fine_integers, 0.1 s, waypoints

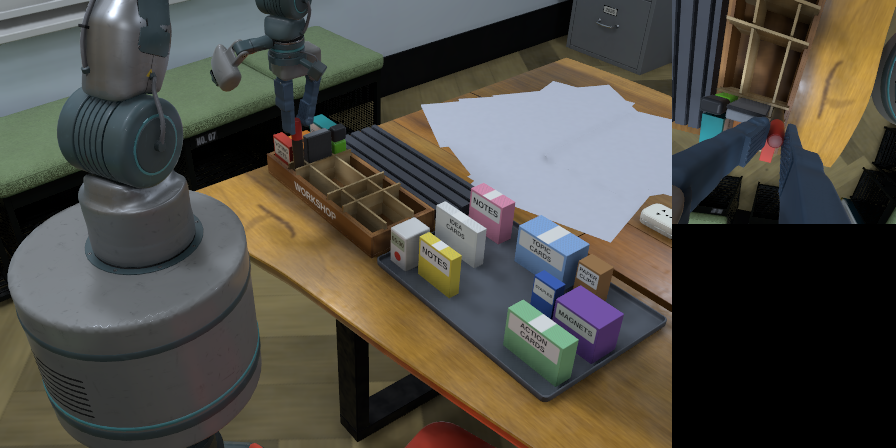R 443 44 906, -1 1 -100, -93 36 1, 18. Base. Camera -513 -756 1556, 66 48 -58, 57 -82 -3
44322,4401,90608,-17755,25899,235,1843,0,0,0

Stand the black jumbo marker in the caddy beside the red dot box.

44290,4362,89612,-17789,25864,206,1627,11,-11,0
